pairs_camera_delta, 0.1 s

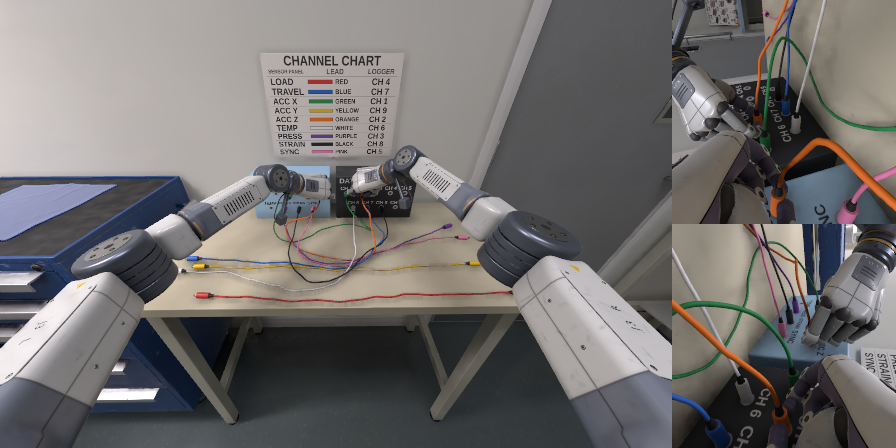R 84 -100 762, -4 20 98, -100 3 -5, 3, tips 21 34 106, 18 58 108, 7 45 63, -10 43 56, -21 42 50. L -52 -91 752, 2 3 100, -100 -2 2, 0, tips 18 -35 105, 19 -56 107, 7 -45 63, -11 -44 55, -22 -42 50. Base. Head 0 34. Camera 433, 0 -84 -55

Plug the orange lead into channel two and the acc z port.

R: position x=+2 y=+0 z=+7 rotation rx=-0.9 ry=+0.7 rz=+0.6 grip=-3 thumb thumb_x=-2 thumb_y=+19 thumb_z=-10 index index_x=+4 index_y=-18 index_z=-11 middle middle_x=+0 middle_y=+0 middle_z=+0 ring ring_x=-1 ring_y=+0 ring_z=+1 little little_x=+0 little_y=+0 little_z=+1 | L: position x=-1 y=-1 z=+8 rotation rx=-0.3 ry=-0.1 rz=-0.1 grip=-1 thumb thumb_x=+2 thumb_y=-17 thumb_z=-8 index index_x=+4 index_y=+17 index_z=-11 middle middle_x=+0 middle_y=+0 middle_z=-1 ring ring_x=+0 ring_y=+0 ring_z=+0 little little_x=+0 little_y=+0 little_z=+0 | base forward=+0 left=+0 turn_left=+0.0 | head pan=+0.2 tilt=+0.1
